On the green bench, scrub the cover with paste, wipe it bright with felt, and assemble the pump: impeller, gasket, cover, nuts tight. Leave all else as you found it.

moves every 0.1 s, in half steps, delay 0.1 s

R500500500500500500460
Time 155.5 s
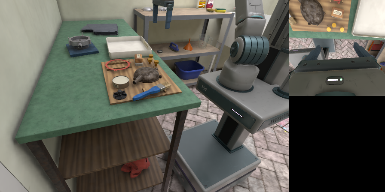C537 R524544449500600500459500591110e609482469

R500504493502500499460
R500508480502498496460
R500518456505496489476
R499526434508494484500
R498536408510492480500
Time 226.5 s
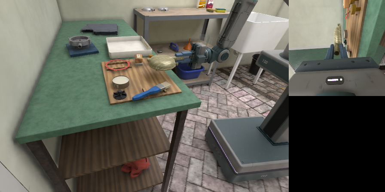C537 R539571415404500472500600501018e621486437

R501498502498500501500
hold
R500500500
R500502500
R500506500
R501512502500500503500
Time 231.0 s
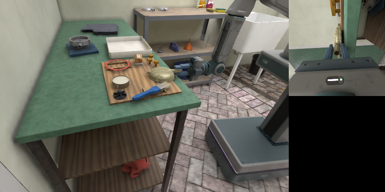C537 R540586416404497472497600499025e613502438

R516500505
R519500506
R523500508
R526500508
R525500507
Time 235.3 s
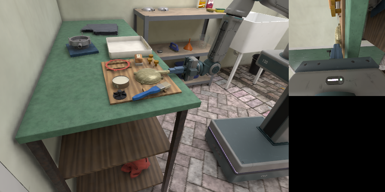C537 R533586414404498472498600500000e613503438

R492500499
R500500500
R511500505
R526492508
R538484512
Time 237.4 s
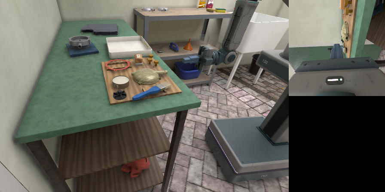C537 R550575417404503471501600506000e621487439

R496512464525494484500e519472479
R500514458530492481500e524468478
R504516455534490478500e527464473
R509514451538488477500e534460468
R515514449540486476500e538458467
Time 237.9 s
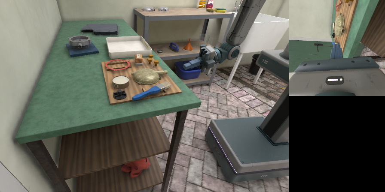C537 R550578407409526467515594532000e626480432

R525512450543482474500e543456467
R535508450544480473500e548454468
R544506451545478470500e552454470
R555502453545474470500e554454473
R564498456544472468500e557456476
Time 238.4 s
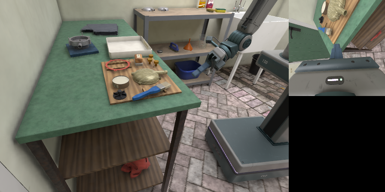C537 R558581394425558469525569568000e637469424

R573494462542470470500e559458479
R580488464541468468500e559460482
R588482468538468467500
R594476474537466469500
R596474480532466469500e559468497
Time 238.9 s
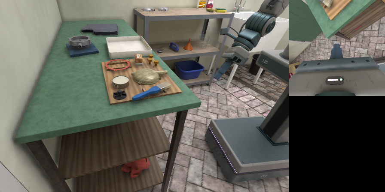C537 R579578384452585478515533593000e652458419

R597470484529466469500e554472500
R595466485525468470500e551476503
R592464490523468471500e548478505
R585464495520470473500e544482506
R578466498517474475500e536484506
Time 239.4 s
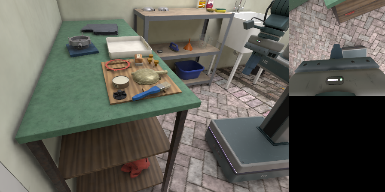C537 R603569381480598490491509599000e667451419

R570468501515478479500e532486507
R558472502512480482500e526490506
R547476503508484484500
R536482501506488488500
R523488501504492492500
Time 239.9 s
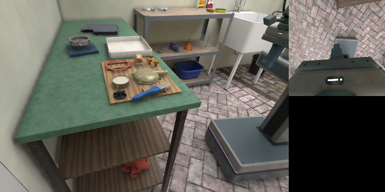C537 R619562381497600498474501596000e675447421

R511494502
hold
R501502502502500499500
hold
hold
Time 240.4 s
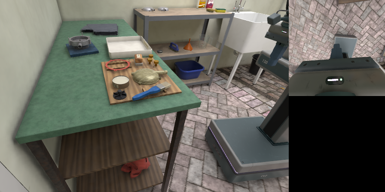C537 R621561382500600500471500596000e677447421

B501500498
B504500493
B508500484
R497500500 B513500474
B517499465
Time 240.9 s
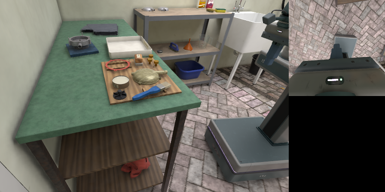C537 R617561384500600500474500597000e675447422

R498500501 B521499458
B524499451
R500500503 B528499445
B531498438
B534498431
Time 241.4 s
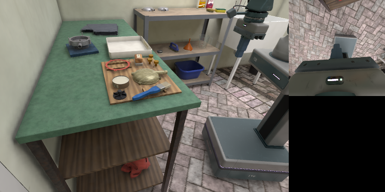C537 R597561402500600500491500600000e661447429

B537498426
B539497423
R498500501 B541497418
B542497415
B542497415
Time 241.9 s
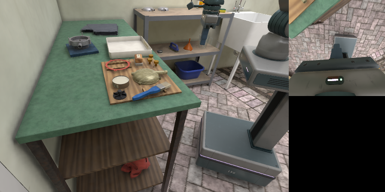C537 R570561437500600500519500598000e640447444

R501500502 B542496413
B542496412
B542496415
B541496419
B540497421
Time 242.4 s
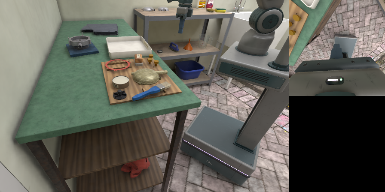C537 R554561484500600500548500588000e623447469

B538497425
B536497429
B533497434
B529498441
B526498449
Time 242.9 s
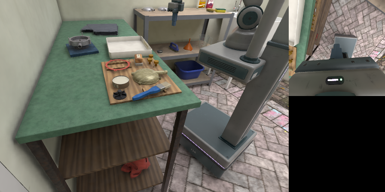C537 R552561525500600500569500572000e614447494

R500498497 B522498456
B519498462
R499500498 B514499471
B510499480
B506499488
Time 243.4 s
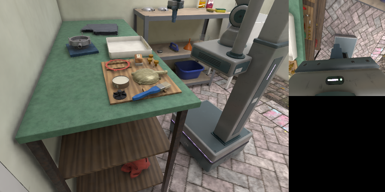C537 R556561547500600500579500562000e613447509

R500498497 B503499495
B502499503
B504499512
B508499521
R498502501 B511499531
